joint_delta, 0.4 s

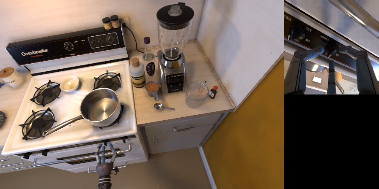R joints -49 81 85 -90 -49 0, 693 457 843, 100 0 1, 0 100 0, 46, tips 0 -31 147, 27 15 147, -27 15 147. Torso joints 362. Camera 425 186 1685, 57 1 -82, -13 -99 -11

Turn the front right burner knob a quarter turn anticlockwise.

R510505505499511501499t500500500i500500500m500500500
